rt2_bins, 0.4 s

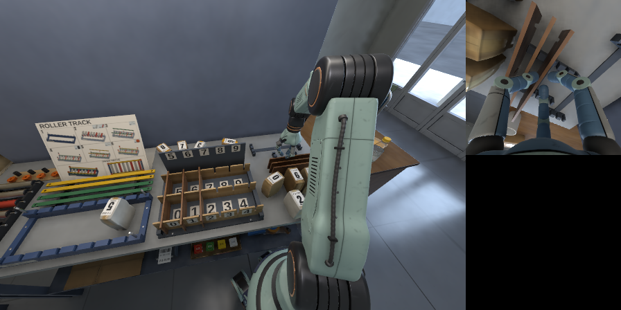R 367 -333 950, -7 3 -100, 93 -35 -8, 18, tips 0 -17 146, 14 9 146, -15 9 146. Base. Head -30 47. Camera 41 170 1528, 58 -34 -74, -51 -86 0

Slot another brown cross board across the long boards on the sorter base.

0 128 128 117 128 128 128 223 128 128 128 128 128 128 128 128 128 128 128 128 128 128
